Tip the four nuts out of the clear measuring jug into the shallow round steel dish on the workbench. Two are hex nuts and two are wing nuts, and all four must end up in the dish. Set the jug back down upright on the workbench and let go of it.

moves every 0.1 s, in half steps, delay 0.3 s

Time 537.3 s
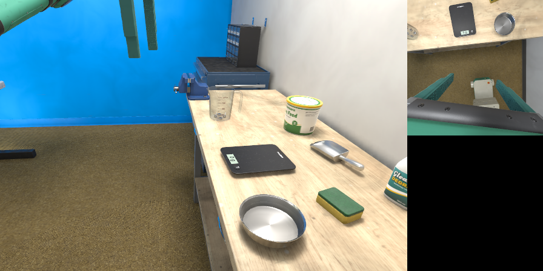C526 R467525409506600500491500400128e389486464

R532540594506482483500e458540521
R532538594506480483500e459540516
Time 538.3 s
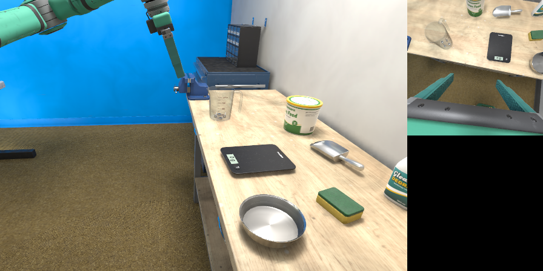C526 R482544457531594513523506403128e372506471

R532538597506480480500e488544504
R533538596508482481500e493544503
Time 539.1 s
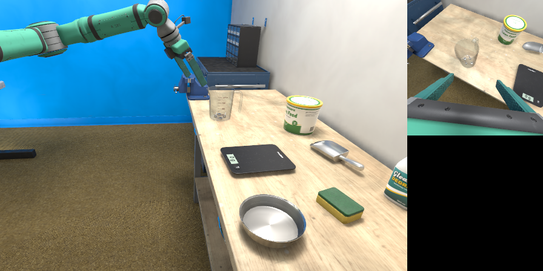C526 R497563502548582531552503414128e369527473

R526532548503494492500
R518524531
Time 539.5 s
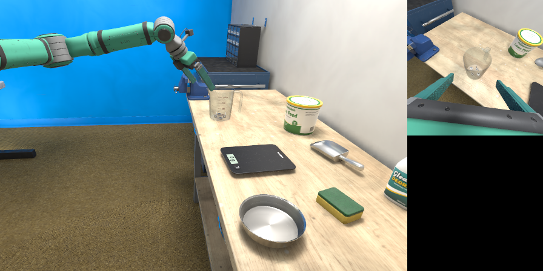C526 R504572517552577537559500419128e373535472

hold
hold
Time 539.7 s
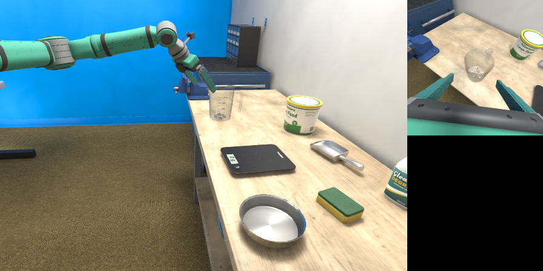C526 R505574519551577538559500419128e375536472

R503502499
R512512503
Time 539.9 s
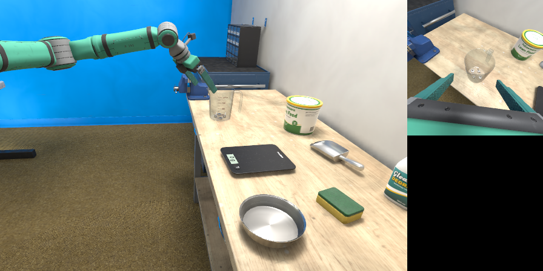C526 R505574519551577538559501420128e375536472

R525526509
R540546516500498500500
R547562523500496500500
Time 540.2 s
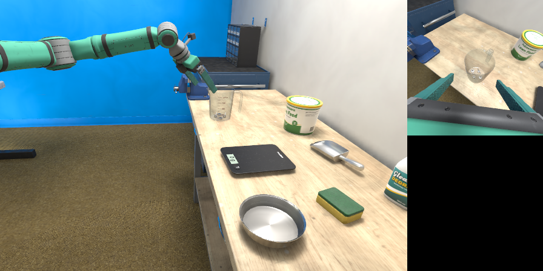C526 R505574519551577539559501420128e375536472

R550568530
R548568533501498498500
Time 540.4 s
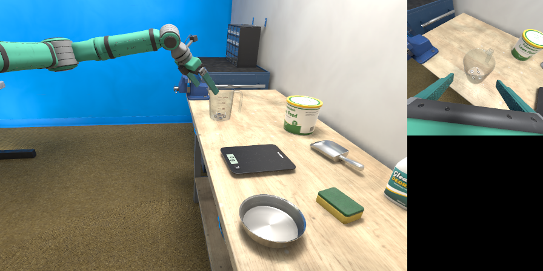C526 R509578520551577538560500420128e380538471

R541560529
R532550523e542512487
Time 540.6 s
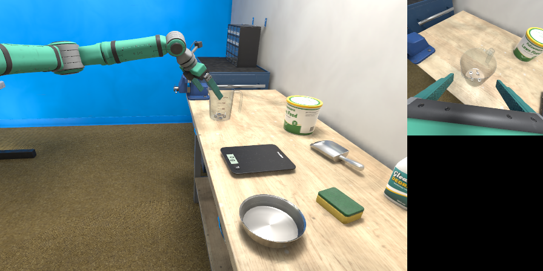C526 R514585523551577539561500420128e387541470

R526538522
R521530519
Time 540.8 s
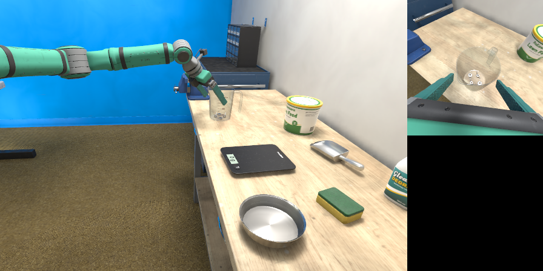C526 R519592526551577539561500421128e393544468

R516524513
R510516507
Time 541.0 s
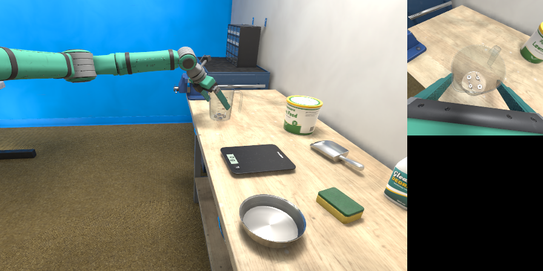C526 R523597529551577539561500421128e397545466

R504508505
hold
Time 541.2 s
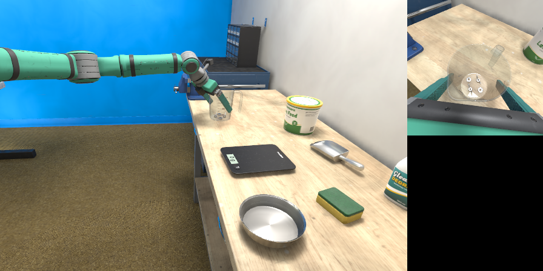C526 R525601531551577539561500421128e400546465

hold
R501500498500500500460
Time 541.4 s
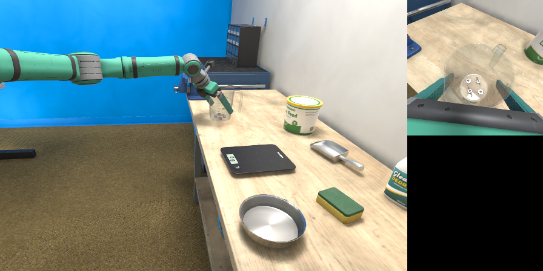C526 R526602531551577539561500421128e401546465

R500500500500500500460
R500500500500500500460
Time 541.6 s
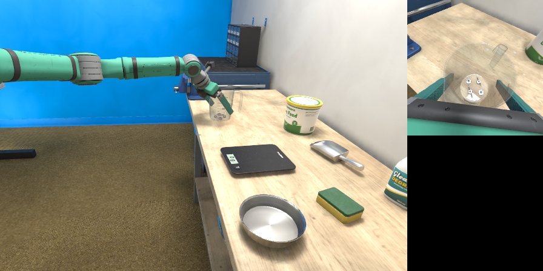C526 R526602532551576539561500421128e401547465

R500500500500500500490
R500498500500500500490
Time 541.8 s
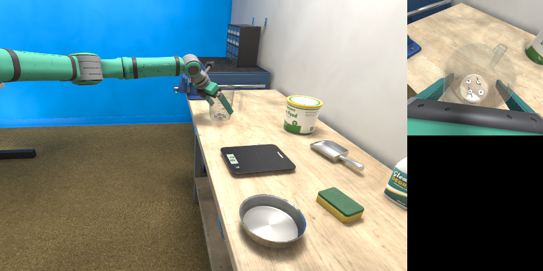C526 R526602531551576539561500421110e401547465

R500484500500500500490
R501466498
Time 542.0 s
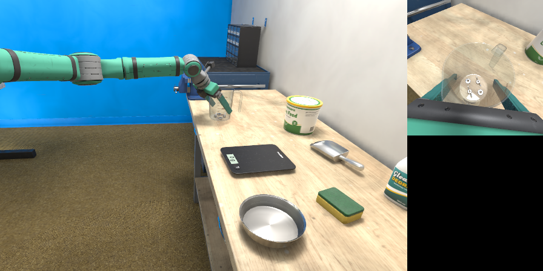C526 R526602532551576539561500421109e401547465

R501442487
R501426472
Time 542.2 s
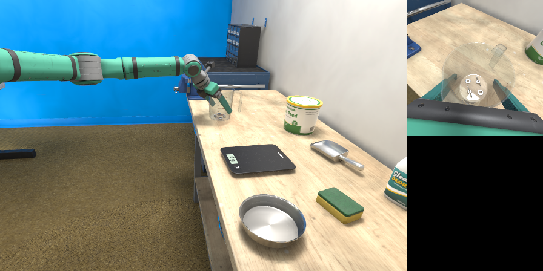C526 R526601532551576539561500421109e401546465

R500436460
R501462451
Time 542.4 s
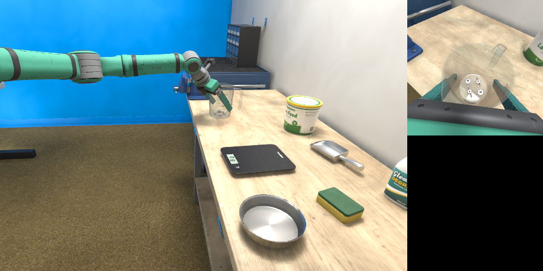C526 R526597531551576539561500421109e400545465

R503482466
hold
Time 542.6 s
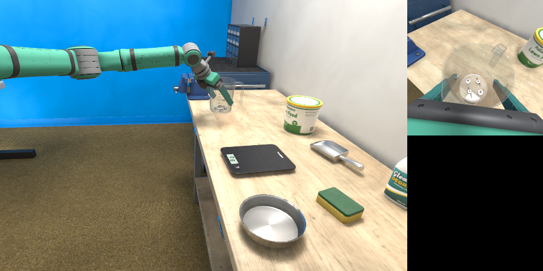C526 R526588526551576540561500421109e398541467

hold
hold
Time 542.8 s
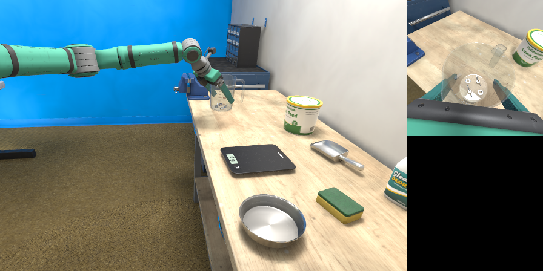C526 R526586522551576540561501421109e397540467

R501494472e493492503
R502488442500502500500
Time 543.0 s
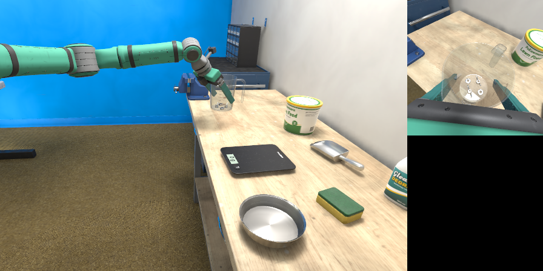C526 R526586522551576539561500421109e397540467

R503486414
R504490398499502502500
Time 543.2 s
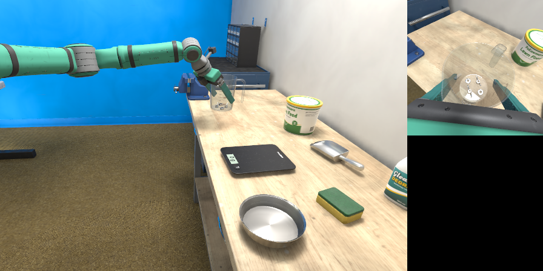C526 R526586521551577539561500421109e397540467

R505492389499504502500
R505494389e497500501
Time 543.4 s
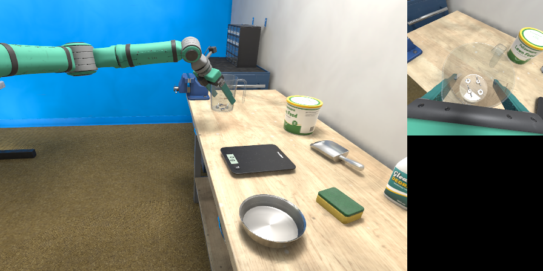C526 R526584511551576539560500420109e395539468

R505494389498504499500e503500499
R505494389e511502498
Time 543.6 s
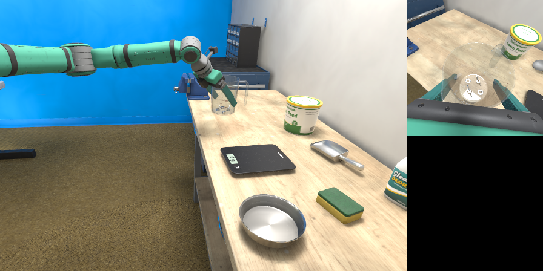C526 R527583502551576539560501420109e394540468

R505496389499504502500e518502495
R506496387499504502500e524500492
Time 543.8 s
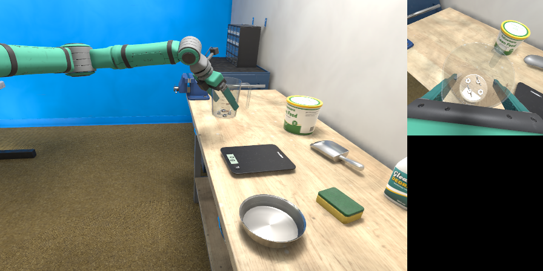C526 R527583487552576538559500419109e394540468

R506496387500504500500
R505496389500504500500
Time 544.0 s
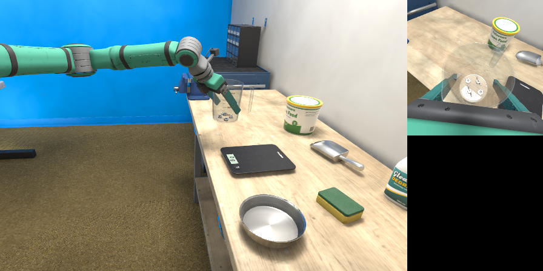C526 R527582478553576538558500419109e395540468

R504498388496504502500
R504498388491504503500
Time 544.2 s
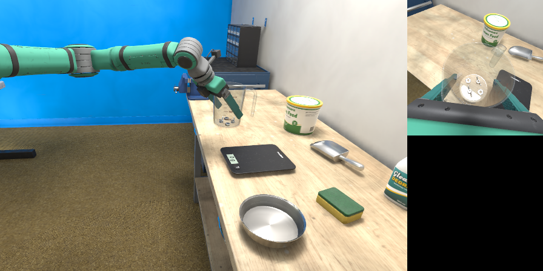C526 R528582462553576537557500418109e399540466

R505500386484504506500
R503500385479502510500
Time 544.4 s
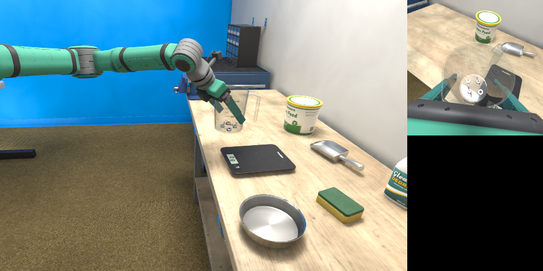C526 R528582453553576536556500417109e401541466

R500500386472502513500e551498476
R499502387467504514500
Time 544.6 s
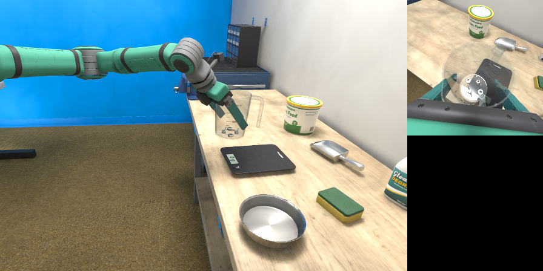C526 R529582438552580530554496416109e408541463

R500500393466504516500
R501502396466504516500
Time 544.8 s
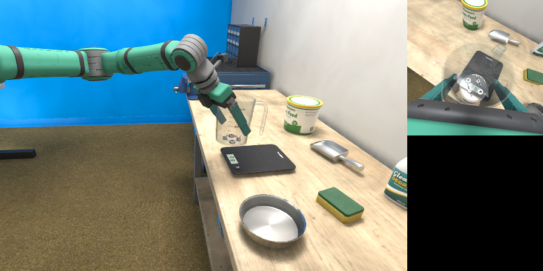C526 R528582425548585522554491417109e414541460

R501502398466502516500
R500502400466502516500e538518470
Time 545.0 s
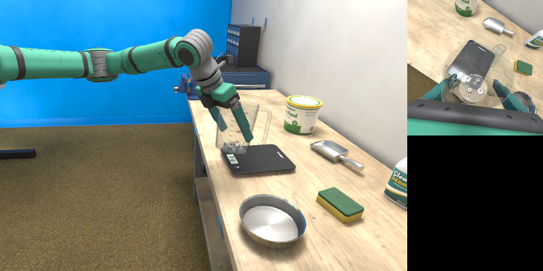C526 R528582413543590510554483417109e419542457

R500500397466502516500e537518469
R500500397466502516500e536524466
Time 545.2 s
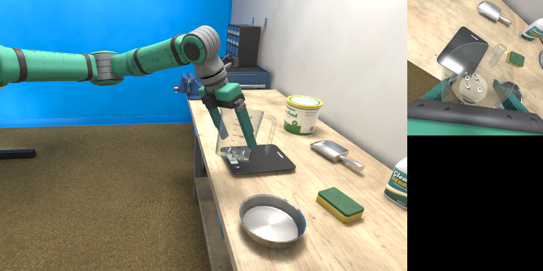C526 R528582402537593498554476420109e424545453

R499502399466502516500e534528465
R499502399466502516500e533532464
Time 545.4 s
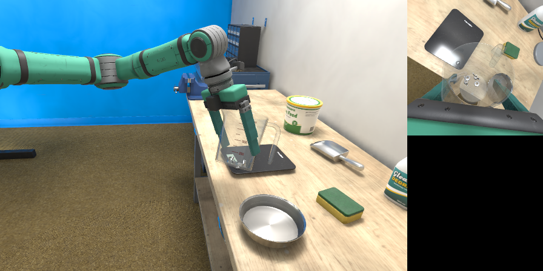C526 R528583391531594486556469423109e428547450

R499502399466502516500e532534461
R499504399466502516500e529536459
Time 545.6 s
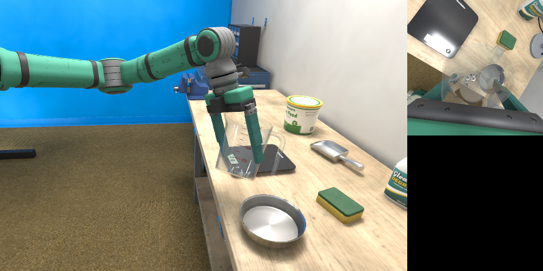C526 R528583382527593476557465426109e430548448

R500504400466502516500e527538458
R500506400466500516500e524542456
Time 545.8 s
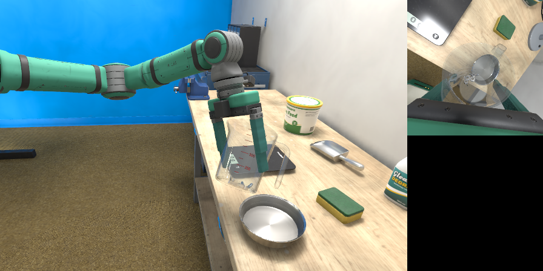C526 R528583368519590461559458431109e436553442

R498508401466500516500e520544454
R498508403466500516500e518546454
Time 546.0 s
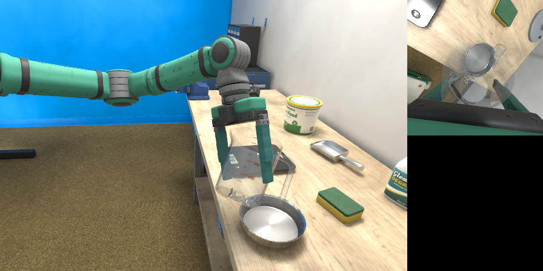C526 R528584357513586450562453437109e439557437

R500510412470500514500e515544455
R500512426475500513500e512538460
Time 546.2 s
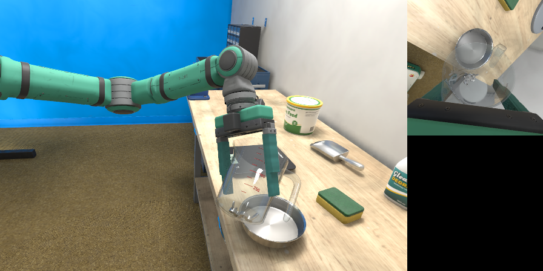C526 R527585349509581442564451441109e441559434

R500510445486500507500
R500510464493500503500
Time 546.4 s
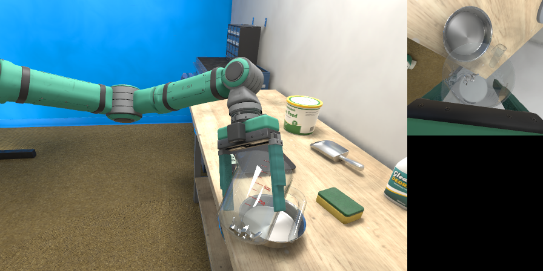C526 R527586338504573432567448447109e443564429

R499506483
hold
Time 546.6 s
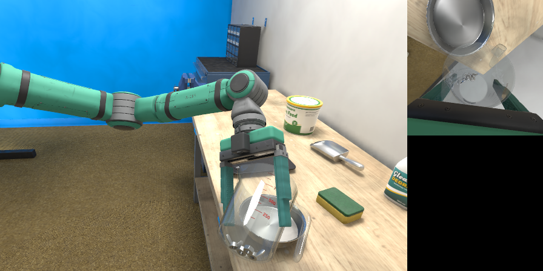C526 R527587330500567426570447452109e445569423

R500498500
hold
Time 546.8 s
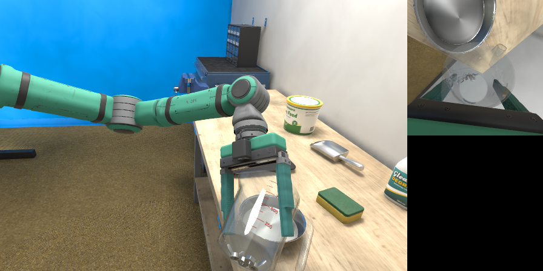C526 R527588327500567425570447453109e445571422

R502498501497500501500
R503494502493500503500
R505490503488500507500
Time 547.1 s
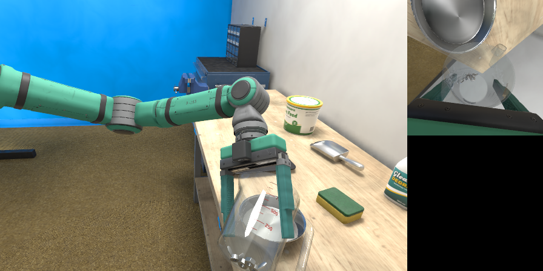C526 R527588327500567425570447452109e445571422

R509486504479500510500
R516484505472500513500
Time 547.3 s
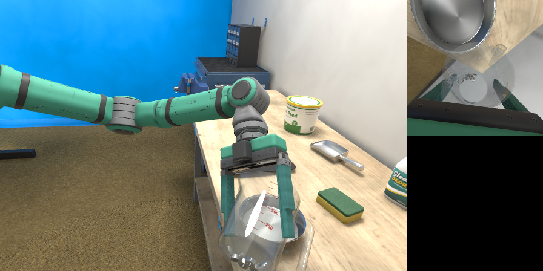C526 R527588327500565424570446454109e445571422

R516486508471500515500
R511488509475500513500
